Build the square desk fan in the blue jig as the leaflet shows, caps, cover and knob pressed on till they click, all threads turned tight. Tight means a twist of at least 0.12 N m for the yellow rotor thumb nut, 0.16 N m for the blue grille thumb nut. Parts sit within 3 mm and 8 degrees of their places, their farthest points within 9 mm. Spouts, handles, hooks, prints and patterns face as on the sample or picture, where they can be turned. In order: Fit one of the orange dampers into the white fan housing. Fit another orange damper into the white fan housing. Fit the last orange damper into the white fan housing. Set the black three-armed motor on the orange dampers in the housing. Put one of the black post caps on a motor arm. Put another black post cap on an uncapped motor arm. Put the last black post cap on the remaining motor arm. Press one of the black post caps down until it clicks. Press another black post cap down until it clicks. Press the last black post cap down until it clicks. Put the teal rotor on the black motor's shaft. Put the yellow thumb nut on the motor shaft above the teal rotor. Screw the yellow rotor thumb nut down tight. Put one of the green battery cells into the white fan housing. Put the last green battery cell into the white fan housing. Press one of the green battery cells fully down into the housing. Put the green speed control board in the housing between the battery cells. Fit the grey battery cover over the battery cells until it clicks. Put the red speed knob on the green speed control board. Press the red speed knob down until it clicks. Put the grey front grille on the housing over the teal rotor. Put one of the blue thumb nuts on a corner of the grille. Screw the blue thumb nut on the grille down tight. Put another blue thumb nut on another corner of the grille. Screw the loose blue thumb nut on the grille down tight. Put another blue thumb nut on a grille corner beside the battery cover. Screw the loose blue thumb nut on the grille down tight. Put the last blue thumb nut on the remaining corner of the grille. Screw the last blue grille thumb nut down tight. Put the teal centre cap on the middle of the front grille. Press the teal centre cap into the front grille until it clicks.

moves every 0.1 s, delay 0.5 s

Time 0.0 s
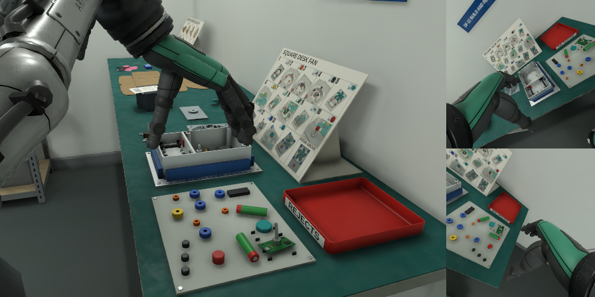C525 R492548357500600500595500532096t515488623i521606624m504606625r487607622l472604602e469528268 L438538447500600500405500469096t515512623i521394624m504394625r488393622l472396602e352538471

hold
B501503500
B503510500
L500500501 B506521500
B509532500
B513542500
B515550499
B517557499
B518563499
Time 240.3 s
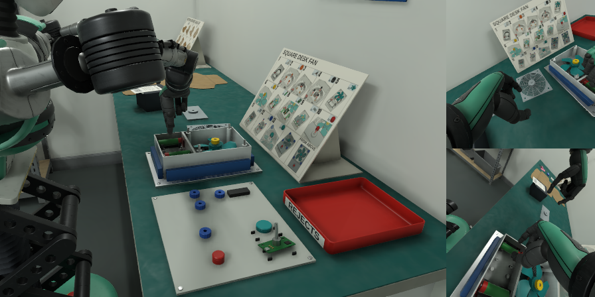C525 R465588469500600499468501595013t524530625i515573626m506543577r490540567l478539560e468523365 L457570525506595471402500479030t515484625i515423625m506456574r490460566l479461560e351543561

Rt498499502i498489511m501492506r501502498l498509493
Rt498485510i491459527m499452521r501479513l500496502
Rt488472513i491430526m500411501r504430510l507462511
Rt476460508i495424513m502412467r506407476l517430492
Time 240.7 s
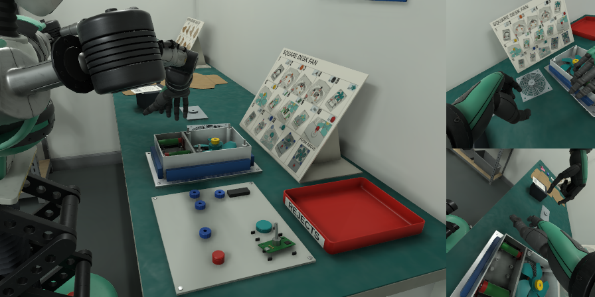C525 R465588469500600499468501595031t567595579i524639601m503644611r482626613l462596604e468523365 L457570525506595471402500479030t515484625i515423625m506456574r490460566l479461560e351543561

Rt468459496i499450501m503446453r506430451l518435466
Rt477472492i501478497r503473454l506464461
Rt486484494i500495499l505493477
Rt495496497i501497499m500499494r500500494l503500491
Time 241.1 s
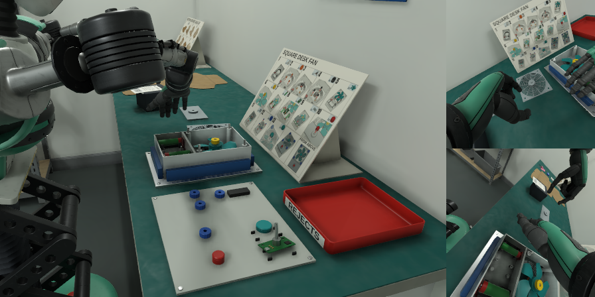C525 R465588469500600499468501595009t557594583i519616619m504618623r483625612l458611595e468523365 L457570525506595471402500479030t515484625i515423625m506456574r490460566l479461560e351543561

R500500499500501500500t498498499i500497499r500500498l501500495
R500500498500504500500t498497499i501495499e497493497
R501500495500508500500
R502500491500516500500
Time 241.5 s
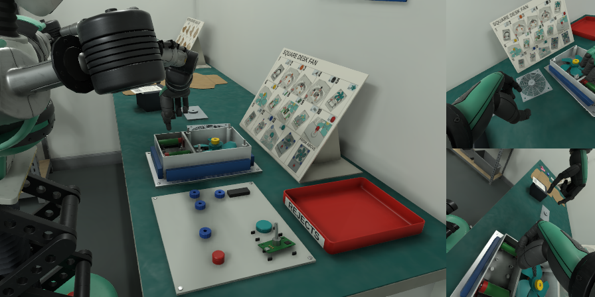C525 R465588469500600499468501595000t525548582i516554626m506544578r490540568l477538565e468523365 L457570525506595471402500479030t515484625i515423625m506456574r490460566l479461560e351543561

R504502488500523500500
R505502485500528500500e483471488
R505502484500530500500e483473490
R504501483500531500500e487485487
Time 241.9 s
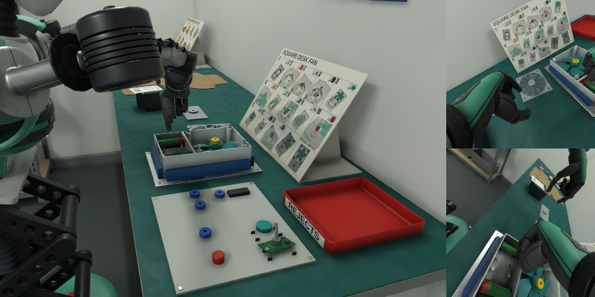C525 R465588468500600499473501596000t522544580i517548625m506543574r490540566l478538560e467521364 L457570525506595471402500479030t515484625i515423625m506456574r490460566l479461560e351542561

R505502483500531500500e494502484
R506502483500532500500e498509486
R506502483500532500500e498506491
R506501484500532500500e497498496
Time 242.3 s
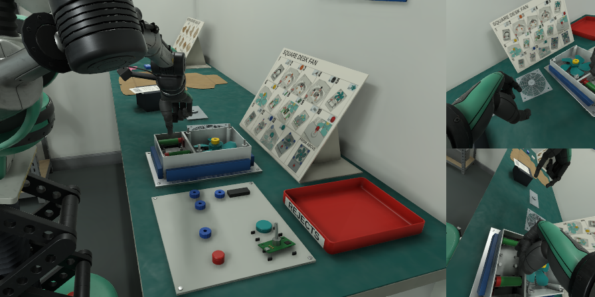C525 R467589463499600499504501600000t521544580i518546624m506543574r490540566l478538560e463515360 L457571525506595471402500479030t515484625i515423625m506456574r490460566l479461560e351543561

R505502484500531500500e498496501
R505502485500531500500e500495504
R505502485499529500500e501495507
R504502487499525500500e502496508
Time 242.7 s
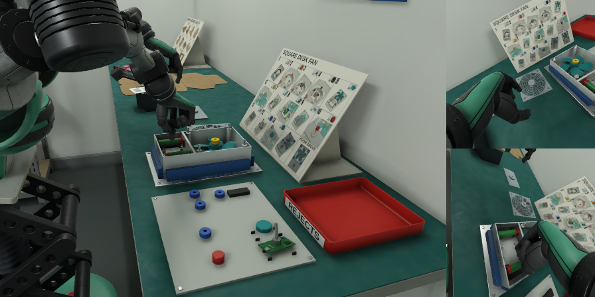C525 R469590455499600500551501586000t521544580i518546624m506543574r490540566l478538560e459514354 L457570525506595471402500479030t515484625i515423625m506456574r490460566l479461560e351542561

R503501491500519500500e501496508
R501500495500511500500
R500500498499505500500
R500500499
